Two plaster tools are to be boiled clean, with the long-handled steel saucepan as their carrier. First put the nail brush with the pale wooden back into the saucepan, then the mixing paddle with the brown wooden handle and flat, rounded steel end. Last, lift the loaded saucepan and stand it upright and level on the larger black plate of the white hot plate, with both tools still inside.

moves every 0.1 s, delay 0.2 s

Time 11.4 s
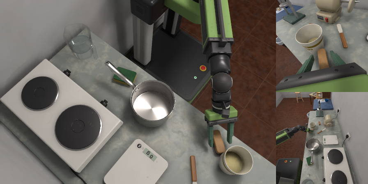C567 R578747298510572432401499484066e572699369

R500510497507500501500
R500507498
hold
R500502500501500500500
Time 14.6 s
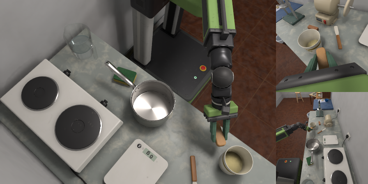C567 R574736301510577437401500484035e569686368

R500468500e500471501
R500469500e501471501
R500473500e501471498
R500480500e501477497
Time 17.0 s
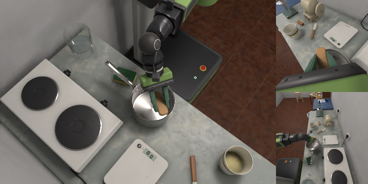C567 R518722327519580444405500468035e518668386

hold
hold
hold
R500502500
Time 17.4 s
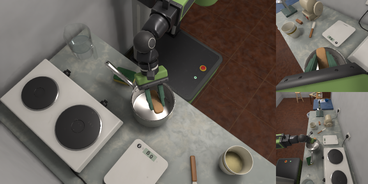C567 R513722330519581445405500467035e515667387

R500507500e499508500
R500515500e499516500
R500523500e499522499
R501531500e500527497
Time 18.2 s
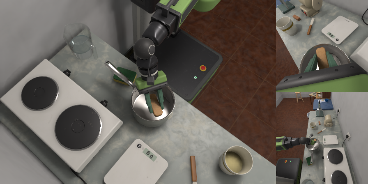C567 R514733330519582446405500468035e515677387

R501532500e499529499
R501532500e499529499
R500531500e499529500
R500526500e498529502
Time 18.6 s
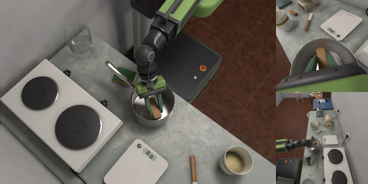C567 R514743330518582446405500467035e515687387

R500518500e498522503
hold
hold
hold
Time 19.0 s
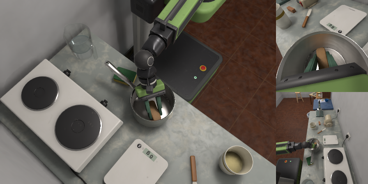C567 R514751330519581445405500467035e515696387

hold
R500500499500500500515
hold
hold
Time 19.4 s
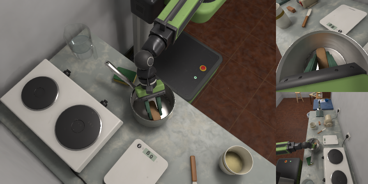C567 R514751330519581444405500467035e515697388

hold
hold
hold
R500499500
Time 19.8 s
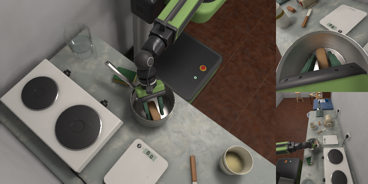C567 R514751329519581444405500467050e515697387

R500493500e499494500
R500485500e499485500
R500476500e499478501
R500468500e498473503
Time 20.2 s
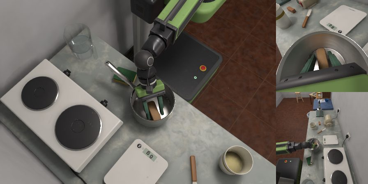C567 R514750329519581444405500467050e515697387

R500466500e498472504
R500465500e498471503
R500467500e499471502
R500468500e499471501
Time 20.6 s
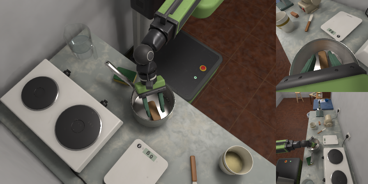C567 R513740329519580443405500467050e514688388

R500468500e499471500
R501470500e500471499
R501477500e500474497
R500486500e500484497
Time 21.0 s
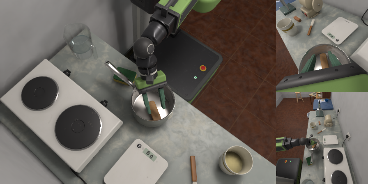C567 R513730330520580443405500467050e514678388

hold
hold
hold
R507498490499501499500
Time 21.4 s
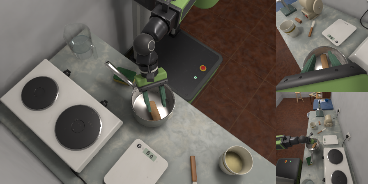C567 R513726330519581444405500467050e515671388

R515495478497503499500
R525493462495506498500
R533491451494509498500
R538490444494510498500
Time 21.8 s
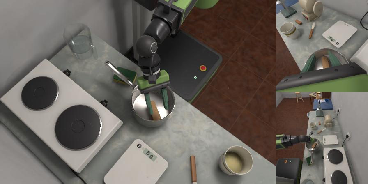C567 R516725325519580443405500469050e516671386

R540491442494510499500
R541492441495510499500
R540493440496511499500
R540494440496511499500
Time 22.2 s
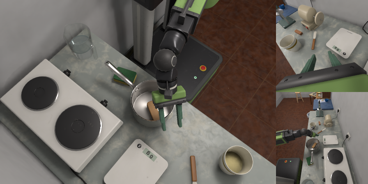C567 R528722307513576436402500480050e528671374

R540495441497511500500
R537496447498509500500
R532497454498508500500
R524498465499506500500
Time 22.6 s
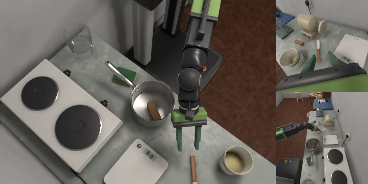C567 R541721287505574433400500493050e542671358

R518498474499505500500
R511499485
hold
hold
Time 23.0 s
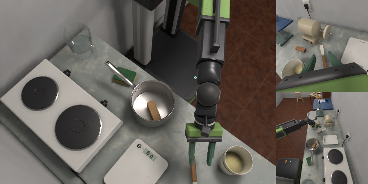C567 R549720275500573432400500500050e553671346

R500499499
hold
hold
hold
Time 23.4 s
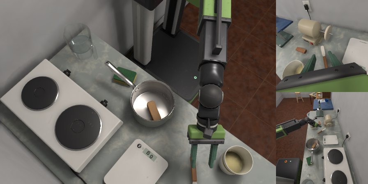C567 R550720274500573431400500501050e554671345

R500501500
R500504500e500504500
R500511500e500511500
R500520500e500519500
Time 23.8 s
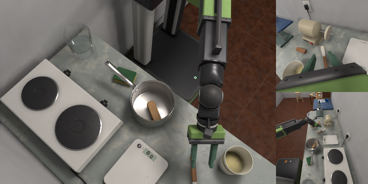C567 R550720274500573431400500501050e554671344

R500528500e500525498
R500535500e500528496
R500535500e500529496
R500534500e500529497
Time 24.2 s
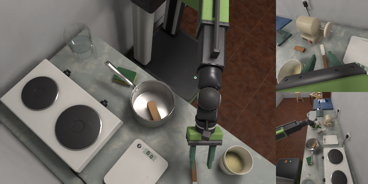C567 R550726274500573432400500501050e554677344

R500532500e500529499
R500532500e500529499
R500532500e500529499
R500531500e500529499
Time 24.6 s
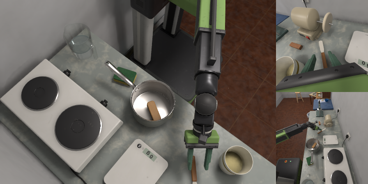C567 R550738274500574433400500501050e554687344

R500527500e500529502
R500520500e500523503
hold
hold
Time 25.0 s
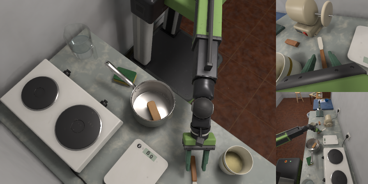C567 R550747274500573432400500501050e554697344

hold
hold
R500503498502500500500
R500506496504500500500
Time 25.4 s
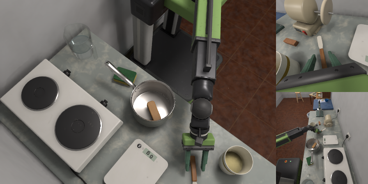C567 R550749274500573431400500501050e554700345

R501510494507500500500
R501512493508500500500
R500512493508500500500
R500510494507500500500
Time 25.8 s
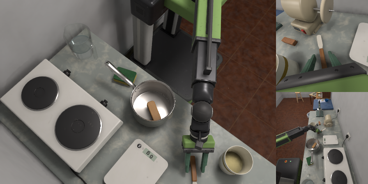C567 R550751273500576435400500501050e554700342

R500508495506500500500
R500506496504500500500
R500503498503500500500
hold
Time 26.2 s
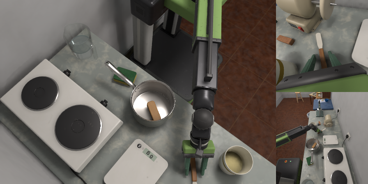C567 R550754271500581441400500501050e554700335

hold
R500500500500500500460
R500500500500500500460
R500500500500500500460
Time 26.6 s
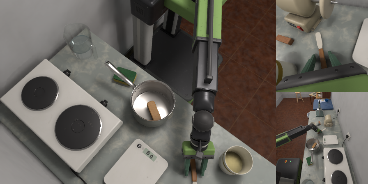C567 R550755270500582443400500501049e554700333

R500500500500500500473
hold
hold
hold
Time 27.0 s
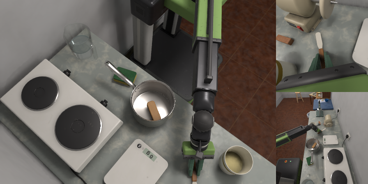C567 R550755270500582443400500501019e554700333

hold
R500498500
R500494500e500494499
R500487500e500487499
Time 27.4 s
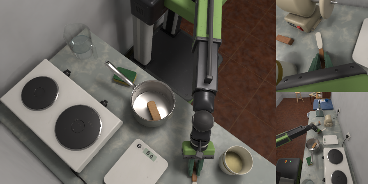C567 R550755270500582443400500501019e554700333

R500480500e500480500
R500472500e500475502
R500466500e501473504
R500465500e501472504
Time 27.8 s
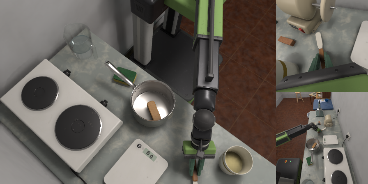C567 R550751270500582443400500501019e554697333

R500466500e500471503
R500468499e500471501
R500467499e500471501
R500468500e501471500
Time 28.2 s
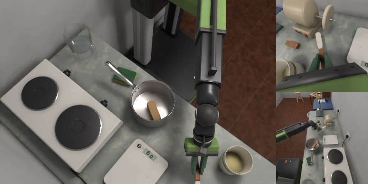C567 R550740270500581441400500501019e554687334

R501468500e501471501
R500468500e501471501
R500467500e500471501
R500468500e500471501
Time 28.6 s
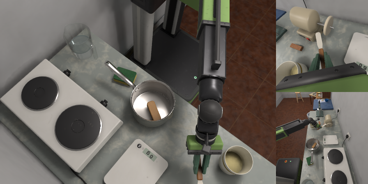C567 R550730270500581441400500501019e554677334

R500468500e500471500
R500471500e500471498
R500476500e500474496
R500484500e500482497
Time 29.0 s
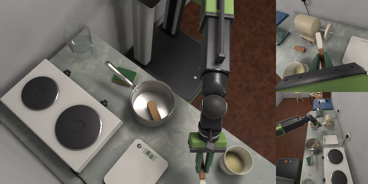C567 R550720270500581441400500501019e554667334

hold
hold
hold
R502500511500503500500
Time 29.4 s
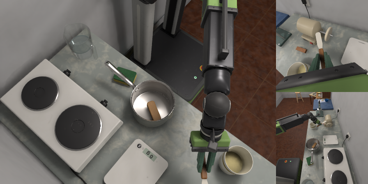C567 R550715270500582443400500501019e554660333

R504500524500506500500
R506500541501511500500
R505501555501514500500
R503502563501518500500
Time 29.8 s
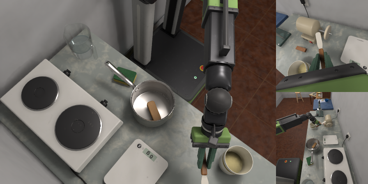C567 R551715275497582443400500505019e555660337

R499502566502520500500
R495503563502522500500
R490503559503523499500
R485504553503524499500
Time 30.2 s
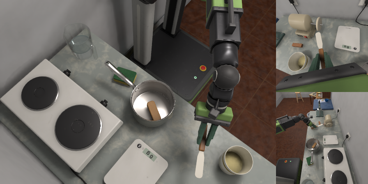C567 R552715296486582445403500525019e563660355

R481504549503524499500
R477504543503523499500
R474505539503523499500
R471505536504523498500
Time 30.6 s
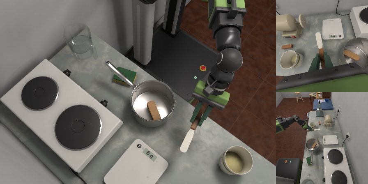C567 R547716314473584453414501550019e567660369

R469505533504524498500
R468505531504523497500
R468506529504523496500
R467506529504523495500
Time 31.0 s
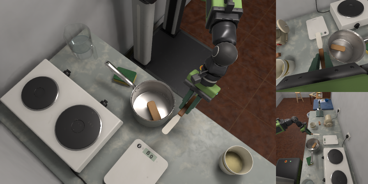C567 R537718326464586465430500572019e565660374

R467507529504522495500
R468508529505522493500
R470510528505520491500
R476513520507515487500
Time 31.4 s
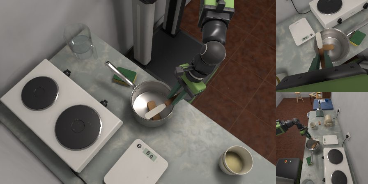C567 R526720336462590478451501587019e557660375

R483514511507508483500
R488514503508503480500
R490511499508501479500
R490507497507501481500
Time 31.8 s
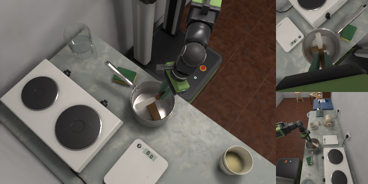C567 R518724342474596490466500594019e545660373

R491504496506500483500
R493501497505500487500
R495500498504500490500
hold
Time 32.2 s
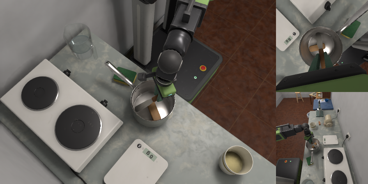C567 R515727342496600498467500594019e529660367

R499500499501500497500
hold
hold
hold
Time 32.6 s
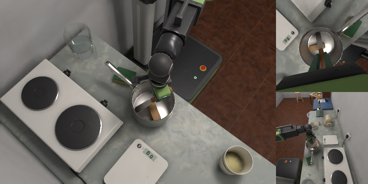C567 R514727341503600501467500594019e523660363

R500503500
R500509500e500510500
R500518500e500518500
R500525500e500524500
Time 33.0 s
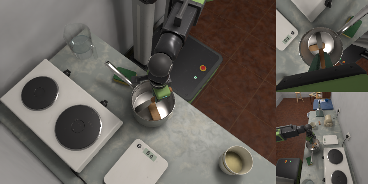C567 R514727341503600501467500594019e523660363

R500527500e500527500
R500523500e500523500
hold
hold
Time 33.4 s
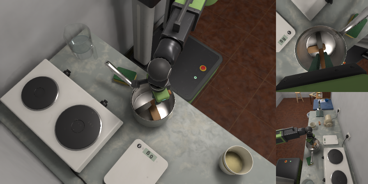C567 R514735341503600501467500594019e523667363

hold
hold
R500500500500500500526
hold
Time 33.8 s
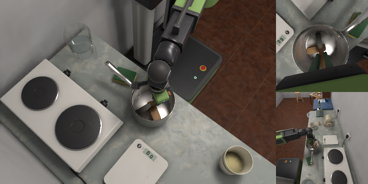C567 R514737341503600501467500594019e523670363

hold
hold
hold
hold
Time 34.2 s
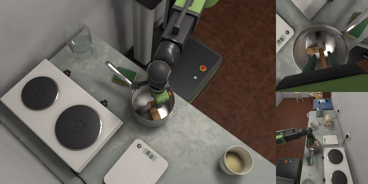C567 R514737341503600501467500594045e523670363

hold
hold
R501500500501500497500
R502499500503500492500
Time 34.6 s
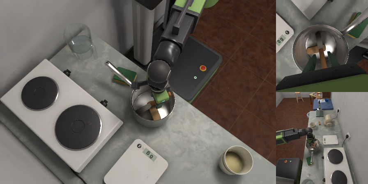C567 R514737341503600501467500594045e522670363

R503497501505500486500
R503494502506501482500
R503490503507503479500
R501486505507505479500
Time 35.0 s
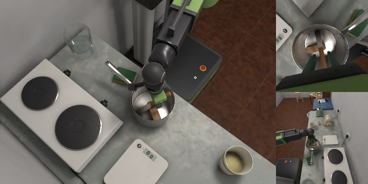C567 R515737342513599504467500594045e518670362

R497483506506508479500
R493482508506511481500
R490482509504515483500
R487482510503517484505
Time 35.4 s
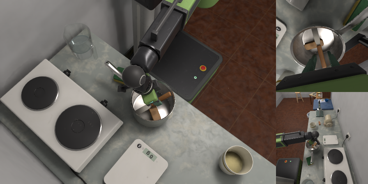C567 R515733343537592510473501596045e505671358

R485482510502518485500
R484482510502519486504
R483483510501520488500
R482484510500521489504
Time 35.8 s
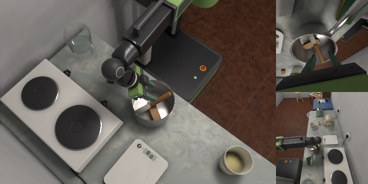C567 R510727347555584503493501600054e490671363

R480486510499522491500
R479487510499522492500
R479489510499522493500
R478491510498522495500
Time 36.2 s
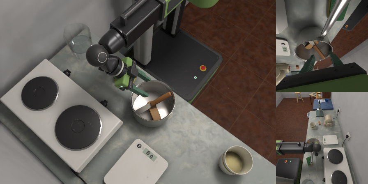C567 R504722350564576488518500598058e479671374

R477493511498523496500
R476494511499523497503
R478496510499521498500
R481498508500518499500
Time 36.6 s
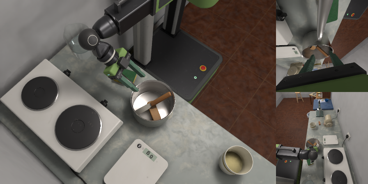C567 R496719354563572470543500590058e473671388

R485499506500514500500
R489500505500510500500
R493500503500506500500
hold
